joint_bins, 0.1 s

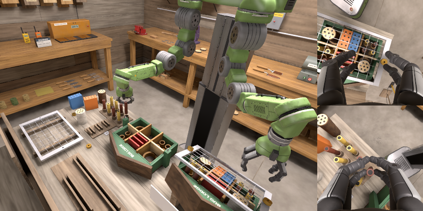R joints -11 -6 66 33 99 143 -22, 468 -220 954, -23 -44 -87, -88 48 0, 0, tips 18 -7 146, 18 6 146, -18 16 147, -18 -16 147. L joints 59 -17 76 59 75 -165 -41, 290 541 1061, 0 0 -100, -54 84 0, 70, tips 19 43 147, 18 -43 147, -18 -43 147, -18 43 147. Torso joints 830. Base. Camera 823 662 1581, -46 -67 -57, -85 52 7

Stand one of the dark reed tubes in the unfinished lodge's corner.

126 120 149 123 119 136 112 0 128 128 128 128 128 128 128 128 128 128 128 128 128 128 128 128 128 128 128 141 128 128 128 128 128 128 128 128 128 128 128 128 128 128 128 128
